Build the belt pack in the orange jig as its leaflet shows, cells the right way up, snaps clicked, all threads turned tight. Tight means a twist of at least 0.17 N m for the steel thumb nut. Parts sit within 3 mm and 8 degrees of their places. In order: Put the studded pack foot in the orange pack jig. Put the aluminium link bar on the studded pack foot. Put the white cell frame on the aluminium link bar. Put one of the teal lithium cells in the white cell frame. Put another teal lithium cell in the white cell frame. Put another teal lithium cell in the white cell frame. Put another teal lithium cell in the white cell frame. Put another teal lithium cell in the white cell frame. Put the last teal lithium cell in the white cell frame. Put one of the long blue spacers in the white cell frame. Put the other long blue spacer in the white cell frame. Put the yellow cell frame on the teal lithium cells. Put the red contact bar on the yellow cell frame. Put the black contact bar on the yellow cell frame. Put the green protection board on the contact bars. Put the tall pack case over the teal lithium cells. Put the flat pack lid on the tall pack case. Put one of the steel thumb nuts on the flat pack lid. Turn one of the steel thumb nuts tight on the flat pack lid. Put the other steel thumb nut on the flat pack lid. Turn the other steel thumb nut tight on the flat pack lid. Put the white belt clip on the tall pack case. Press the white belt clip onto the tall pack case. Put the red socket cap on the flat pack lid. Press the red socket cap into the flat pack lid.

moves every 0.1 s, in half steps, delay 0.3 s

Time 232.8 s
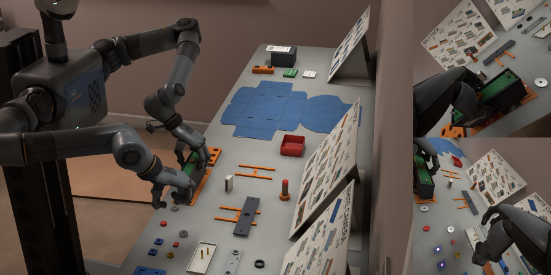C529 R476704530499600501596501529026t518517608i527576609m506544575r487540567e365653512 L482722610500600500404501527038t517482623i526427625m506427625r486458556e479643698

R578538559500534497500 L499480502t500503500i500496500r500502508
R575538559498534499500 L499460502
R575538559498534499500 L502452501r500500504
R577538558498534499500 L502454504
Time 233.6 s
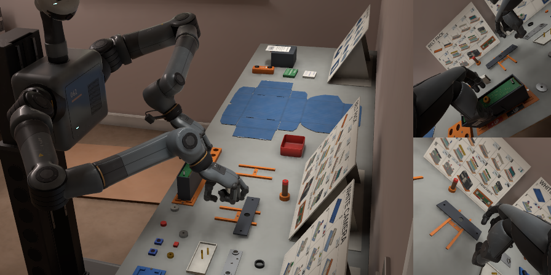C529 R509720554499600501598501480027t517516608i527576609m506544575r487540567e403682520 L482714610500600500404501527051t517487623i527420625m506420625r487460566e478639701

R522530518498510499500 L529480597e444484609
R511530509498506499500 L530478602502504501500
R504520501 L532480603502504501500
R501508498 L534480603
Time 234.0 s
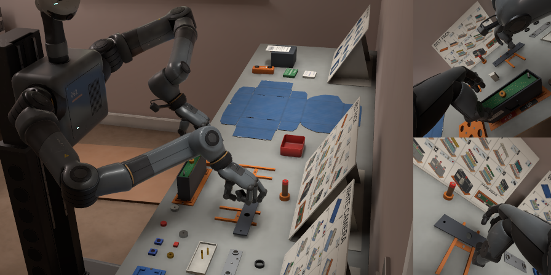C529 R521727563499600500593501463027t517516608i527576609m506544575r487540567e417687531 L487710622501600499404501528050t517487623i527420625m506420625r487460567e472636715

L533480605500502500500
L533478605500504500500
L533478605502504501500
L534478603502504501500
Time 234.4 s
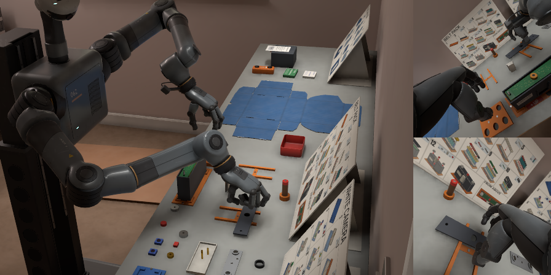C529 R522732564500600500592500461027t517516608i527576609m506544575r487540567e418689533 L493705644500600500405500531050t517486623i527420625m506420625r487460567e456635738

L534480603
L531480598501504498500
L525486580
L519492559
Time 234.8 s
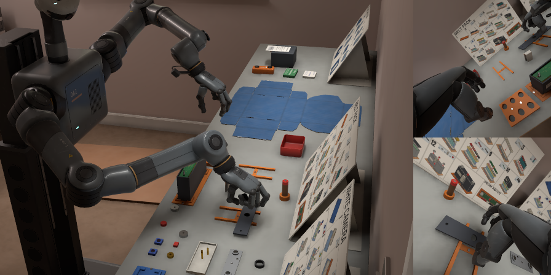C529 R522732564500600500592500461027t517516608i527576609m506544575r487540567e418689533 L500701666499600500406500534050t517486623i527420625m506420625r487460567e435636751

L511506534
L506516515
L503512505
hold
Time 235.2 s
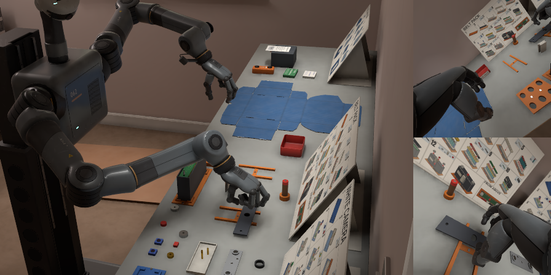C529 R522731564500600500592500461027t517516608i527576609m506544575r487540567e418689533 L506697684500600500406500535050t517486623i527420625m506420625r487460567e422637755

hold
L498500499
hold
hold
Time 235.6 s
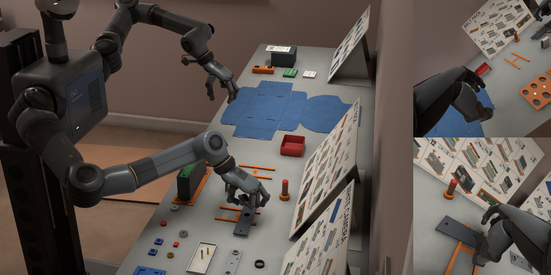C529 R522732564500600500592500461027t517516608i527576609m506544575r487540567e418689533 L507700686500600500406500535050t517486623i527420625m506420625r487460567e421637755

L500500500
hold
R498502499
R498520499
R498538499
R500542500e497508503
R500534500
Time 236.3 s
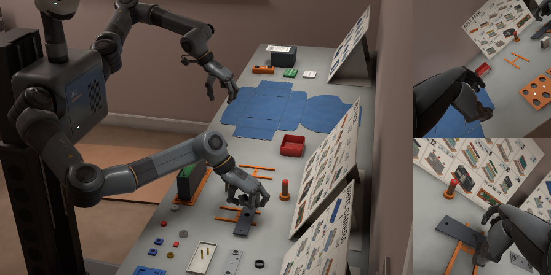C529 R522732564500600500592500461027t517516608i527576609m506544575r487540567e418689533 L507700686500600500406500535050t517486623i527420625m506420625r487460567e421637755

R500520500
hold
hold
Rt500503500i500497500
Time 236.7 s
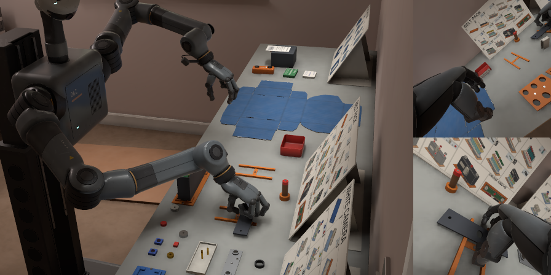C529 R522740564500600500592500461027t517516608i527576609m506544575r487540567e417691534 L507700686500600500406500535050t517486623i527420625m506420625r487460567e421637755

Rt500505500i499495500
Ri499495500
Rt500504500i499495500
Rt500498500i500499500
Rt501500499i500498499r500500499
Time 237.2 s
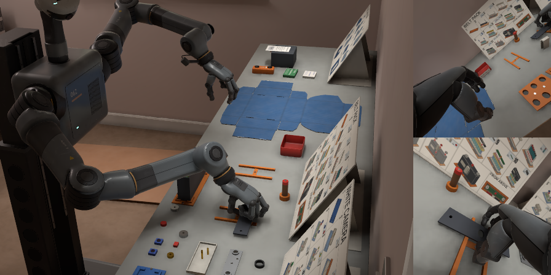C529 R522740564500600500592500461022t517520608i526572609m506544575r487540567e417692534 L507700686500600500406500535050t517486623i527420625m506420625r487460567e421637755

R500498500t501502499i500496498m500500497r500500497
R500492500
R500480500t500504499i500496499m500500497r500500497
R500468500t500505499i500495499m500500497r500500497
R500456500i499494498m500500497r500500497
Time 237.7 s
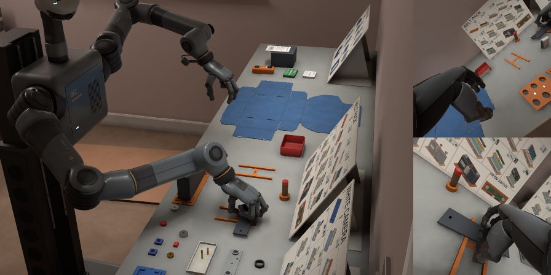C529 R522740564500600500592500461021t517520608i526570609m506544574r487540566e417692534 L507700686500600500406500535050t517486623i527420625m506420625r487460567e421637755

R500440500t501506499i500493498m500500497r500500497
R500424500t501507498i499492497m500500497r500500497
R499428502
R500442500m500500497r500501498
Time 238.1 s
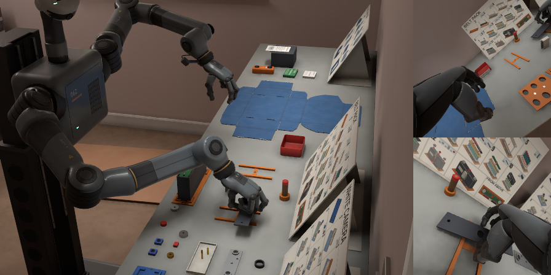C529 R522734564500600500592500461020t517521608i526570609m506544570r487540562e418690533 L507700686500600500406500535050t517486623i527420625m506420625r487460567e421637755

R500472500
hold
R498504499m500501498r500501499
hold
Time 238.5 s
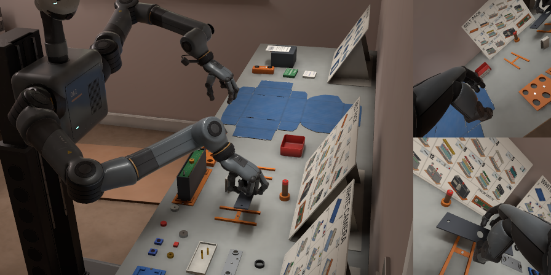C529 R522720564500600500592500461020t517521608i526570609m506544567r487540559e419685532 L507700686500600500406500535050t517486623i527420625m506420625r487460567e421637755

hold
hold
hold
B496500504
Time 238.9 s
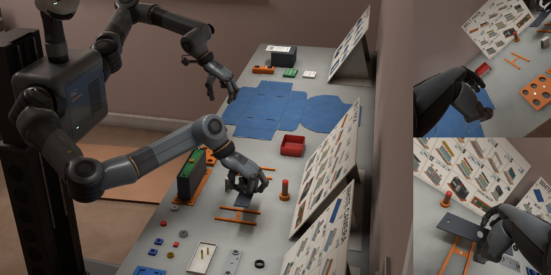C529 R522719564500600500592500461021t517521608i526570609m506545564r487542557e419685532 L507700686500600500406500535050t517486623i527420625m506420625r487460567e421637755

B485500514
B473499526
R494492508 B470499529
B479500519
R498500499
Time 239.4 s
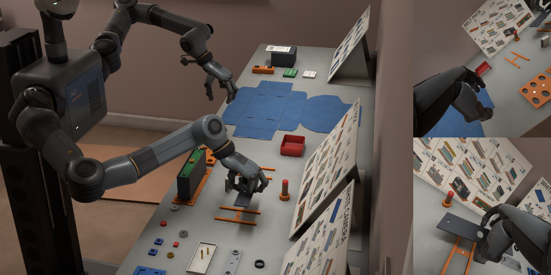C529 R522720566499600500593501462021t517521608i526570609m506545564r487542557e418685533 L505700688499600500406499534050t517486623i527420625m506420625r487460567e418637757

hold
hold
R504500498
L492496506500500500500
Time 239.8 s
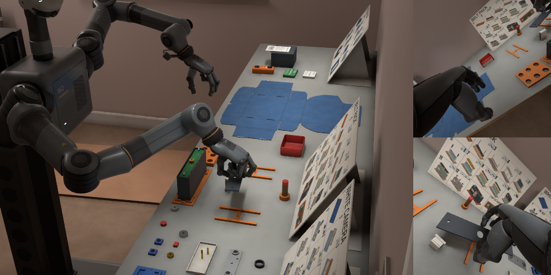C529 R515718580501600499595499468021t517521608i526570609m506545564r487542557e417685539 L490699700501600499404501528050t517486623i527420625m506420625r487460567e401637762

hold
hold
hold
hold
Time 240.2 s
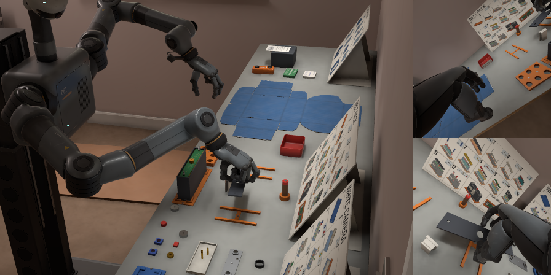C529 R517719578500600500594500467021t517521608i526570609m506545564r487542557e416685538 L493700698500600500404500529050t517486623i527420625m506420625r487460567e403637762

hold
R482492516501502498500
R465490530504502498500
R445486545506504499500
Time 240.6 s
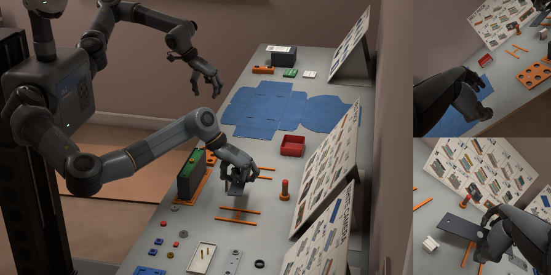C529 R517720578500600500595500467021t517521608i526570609m506545564r487542557e416685538 L493700698499600500404499529050t517486623i527420625m506420625r487460567e403637762

R429482555508506499500
R420478566508508499500
R416478571510508500500e491512498
R416478571510506500500
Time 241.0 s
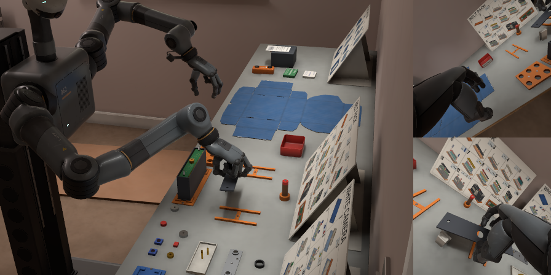C529 R510718584501600502594500466021t517521608i526570609m506545564r487542557e414686537 L493700698500600500404499529050t517486623i527420625m506420625r487460567e403637762

R421480567508506499500
R437484555507506501500
R451492540507504501500
R470506524
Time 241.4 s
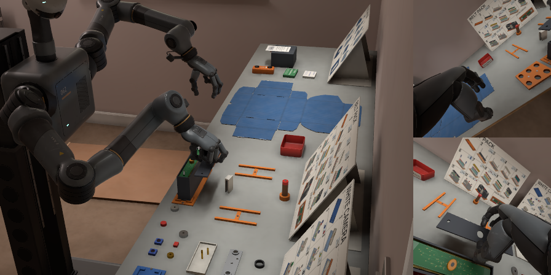C529 R493713598502600509592501461021t517521608i526570609m506545564r487542557e412690536 L493700698500600500404500529050t517486623i527420625m506420625r487460567e403637762

R484516513
hold
R499504502
hold
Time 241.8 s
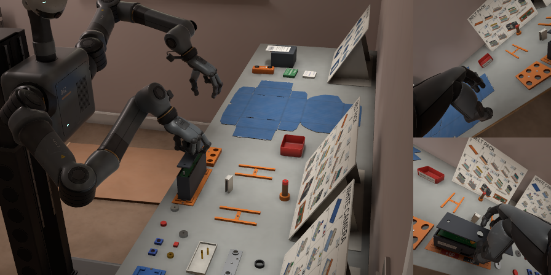C529 R482711608504599513591502458021t517521608i526570609m506545564r487542557e411693538 L493700698500600500404500529050t517486623i527420625m506420625r487460567e403637762

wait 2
R501510498
R503520500
R502522501502502501500
R500518500
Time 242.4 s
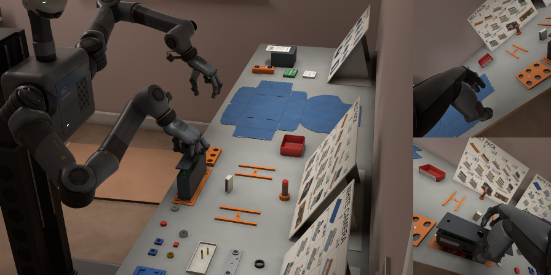C529 R482713608503599513591503458021t517521608i526570609m506545564r487542557e411694539 L493700698500600500404500529050t517486623i527420625m506420625r487460567e403637762

R500516500
R500516500
R500512500
hold
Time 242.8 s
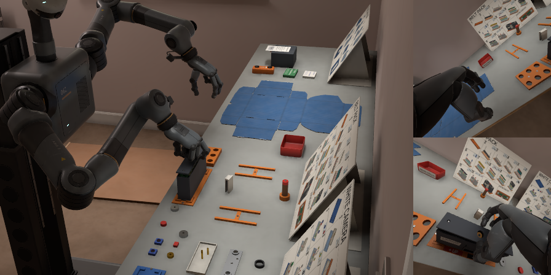C529 R482717608503599514590504458021t517521608i526570609m506545564r487542557e410695539 L493700698500600500404500529050t517486623i527420625m506420625r487460567e403637762

hold
hold
hold
Lt500501500i500499500m500501500
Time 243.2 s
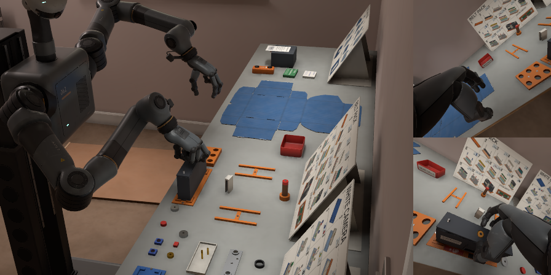C529 R482719608503599514590503457021t517521608i526570609m506545564r487542557e409696539 L493700698500600500404500529050t517486623i527420625m506420625r487460567e403637762

Lt500506501i501493501m500511495
Lt500516501i502484501m500526481
Lt500522499i502479499m500532463
Lt500520498i501483498m500523459
Lm500510471
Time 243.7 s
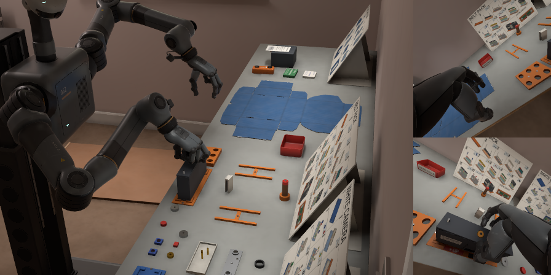C529 R482719608503599514590503457021t517521608i526570609m506545564r487542557e409696539 L493700698500600500404500529052t517490624i527415626m506427622r487460567e403637762

hold
Lm500501495
hold
Rt501504499i499496499 L499500489500502500500t500495501i499505501
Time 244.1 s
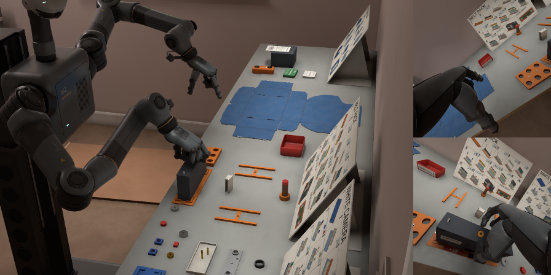C529 R482719608503599514590503457021t517521608i526570609m506545564r487542557e409696539 L493700698500600500404500529070t517512622i529395624m506456578r487460567e403637762

R500500500t500501500i500499500 L495500468500504500500t500489502i499510501
Rt500499500i500501500 L490500440501506498500t500489502i499511501
Rt500498500i500502500 L485500415501508498500t500489499i499512496
Rt500497500i500503500 L480498398501510498500t500489494i499511492
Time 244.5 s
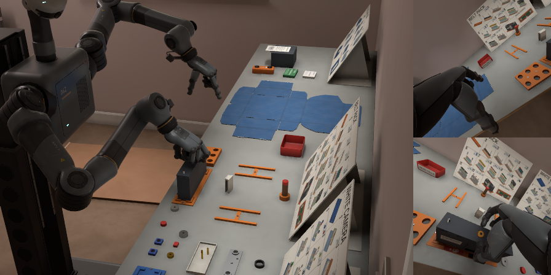C529 R482719608503599514590503457021t517521608i526570609m506545564r487542557e409696539 L493700697500600500404500529066t517510623i529399625m506456575r487460567e403637762

Rt500495500i500507500m500499504r500499504 L479498393503512500500t500489490i499512487
R500490500m500498507r500498506e503490497 L479500390501514498500t500488485i499511487
R500474500m500498507r500498506e508484496 L480500388501512498500t500489489i499510492
R498466493498496499500t501500500m500500506r500500505 L480498388501512498500t500490494i500503497
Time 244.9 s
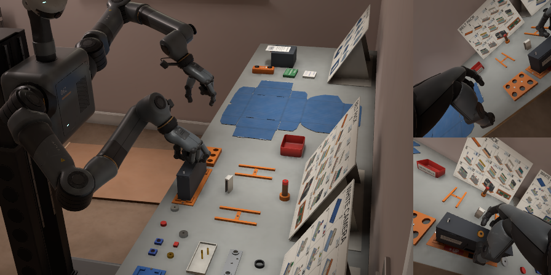C529 R482719608503599514590504457024t517518608i526572609m506545564r487542557e409696539 L489700678501600501407500535042t517494621i527415619m506456575r487460567e414636760

R493472484498494499500m500501504r500500504 L479500390500512500500t501497498i500503499e589494436
R484480463498486499500m500501503 L478498389500512500500t500499499i500501499
R475482438497478500500 L478498389501512498500t501497499i500505499m500500499r500500499
R468480417496470499500m500500501 L478500389501512498500t500499500i500502500m500500501r500500499
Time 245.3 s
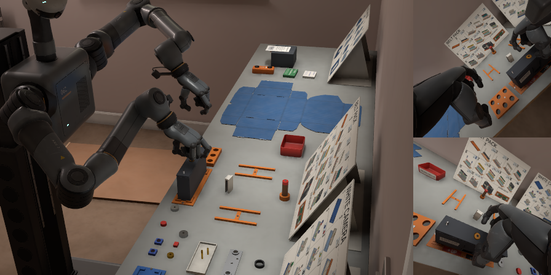C529 R482715608503599514591503458029t517515608i527577609m506543571r487540564e410694538 L486700658501600502410500543025t517482608i526426609m506456575r487460567e434637750

R462478404496464499500 L478500389501512498500t500497500i500503500m500500499
R459476399494462498500 L478498391501514498500t500492498i499508497m500500497r500500498e554496402
R457474398494462498500 L478498391501514498500t499500500i500499500m500499500r500500501e545494397
R456474399493462499500 L478498391500512497500t500502500i500497501m500500501
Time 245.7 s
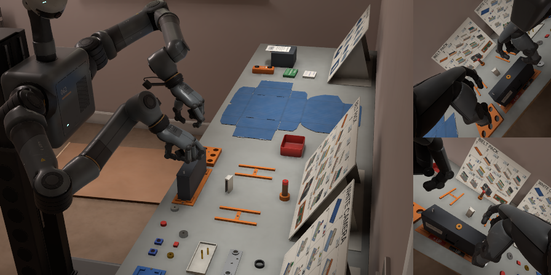C529 R476710593501599512597502476029t517516608i527578609m506544574r487540566e399690528 L481700631502600504414500552020t518479607i526429608m506456575r487460566e451636733

R456474399493462499500 L478500391500512497500t500504501m500500502
R459476399496462499500 L481506394501512498500
R460474400496462499500e409450503 L481514397500512500500
R460474400493462499500e428500508 L482526408498510499500
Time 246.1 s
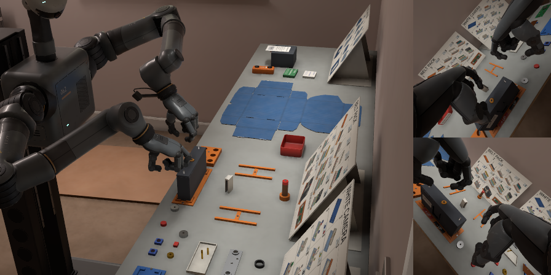C529 R467705571500600507600500504029t517516608i527578609m506544575r487540566e372677516 L476699607504600504420500560019t517478607i526429608m506456574r487460567e462635711

R459476399493462499500 L487542425498508499500
R463480410494466501500 L490560443500506497500
R472484430496474499500 L495578459498506499500
R481496454497482500500 L496592476
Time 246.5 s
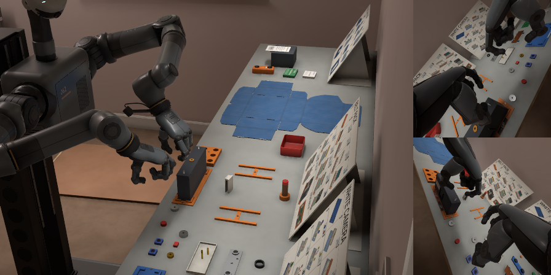C529 R458700550500600503595499532029t517516608i527578609m506544575r487540566e352667516 L472703586504600505425500566020t517479607i526429609m506456575r487460567e465638689

R488512474497490503500 L499600492
R496514489 L500588500500500500500
R498508496 L502566501
R498502499500500500500 L500540500
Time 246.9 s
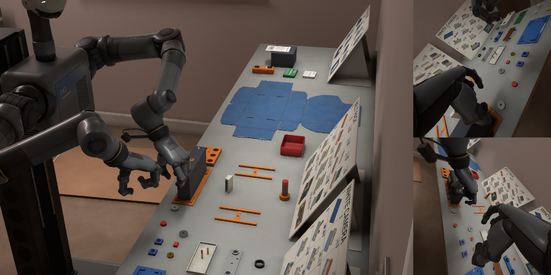C529 R453698537501600501588499548029t517516608i527578609m506544575r487540566e347674517 L470721578505600505427500568020t517479607i526429609m506456575r487460567e465646678

hold
hold
hold
hold
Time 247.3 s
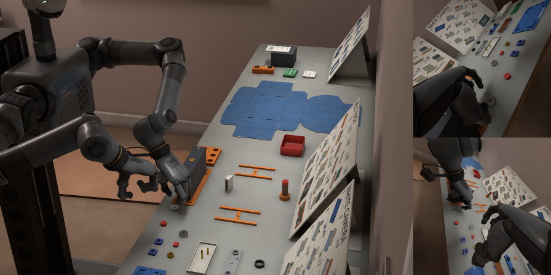C529 R452699536500600501587500549029t517516608i527578609m506544575r487540566e347675518 L470733578505600505427500568020t517479607i526429609m506456575r487460567e465653675

hold
L500512500
L502526501
L500536503
L500536503
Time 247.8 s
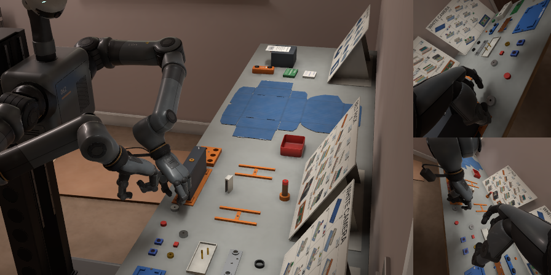C529 R452699536500600501587500549029t517516608i527578609m506544575r487540566e346675518 L470733578505600505427500568020t517479607i526429609m506456575r487460567e465653675

L499532502500502500500
L500522500
L500512500
hold
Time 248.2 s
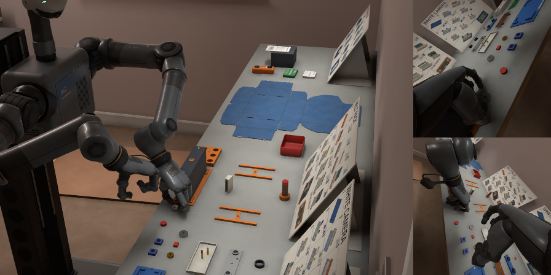C529 R452699536500600501587500549029t517516608i527578609m506544575r487540566e346675518 L471741579505600505427500568020t517479607i526429609m506456575r487460567e465656674

hold
Lt500497500i500502500
Lt500495500i500504500
hold
Li500504500
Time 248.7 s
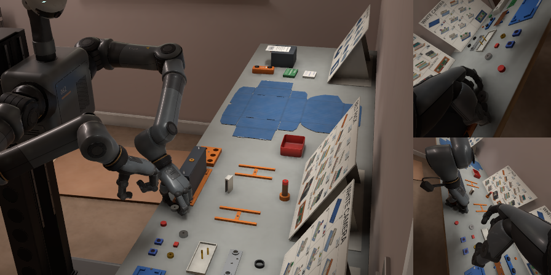C529 R452699536500600501587500549029t517516608i527578609m506544575r487540566e346675518 L471743578505600505427500569020t517479607i526429608m506456575r487460567e465658674

Li500504500
Lt500499500i500504500
Lt500498500i500504500
Lt500500501i500499500
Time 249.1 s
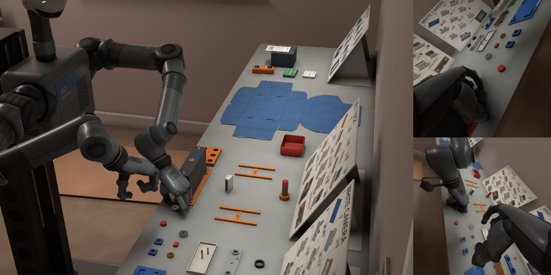C529 R452699536500600501587500549029t517516608i527578609m506544575r487540566e346675518 L470743579505600505427500569013t517474607i526433608m506456575r487460567e465658674

Lt500499500i500501500m500500499r500500499
Lt501497499i500503499m500500497r500500497
L500500500
L500492500t500496499i499505499m500500497r500500497
